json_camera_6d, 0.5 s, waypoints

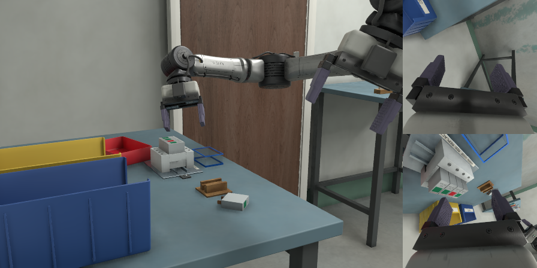R -44 -29 1114, 11 95 -29, 99 -14 -8, 82. L 211 -36 623, -41 89 19, 90 43 -5, 94. Base. Camera 360, -1 -97 -24
{"right": {"position": [-0.044, -0.029, 1.114], "rotation": [0.117, 0.275, 0.954, 0.986, -0.143, -0.080], "gripper": 0.082}, "left": {"position": [0.211, -0.036, 0.623], "rotation": [0.125, -0.146, 0.981, 0.903, 0.426, -0.052], "gripper": 0.094}, "base": [0.000, 0.000, 0.000]}

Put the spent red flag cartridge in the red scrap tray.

{"right": {"position": [-0.073, -0.027, 1.094], "rotation": [-0.295, 0.535, 0.792, 0.902, -0.117, 0.415], "gripper": 0.056}, "left": {"position": [0.211, -0.036, 0.623], "rotation": [0.125, -0.146, 0.981, 0.903, 0.426, -0.052], "gripper": 0.094}, "base": [0.000, 0.000, 0.000]}
